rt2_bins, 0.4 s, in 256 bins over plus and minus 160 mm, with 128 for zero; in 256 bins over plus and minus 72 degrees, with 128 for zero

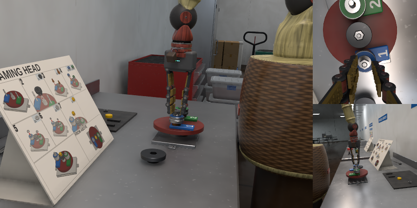R 397 121 119, 0 0 -100, -99 17 0, 26. Camera 265 1150 373, 19 -95 -23, -98 -20 5

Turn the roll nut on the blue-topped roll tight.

0 125 128 128 128 128 199 205
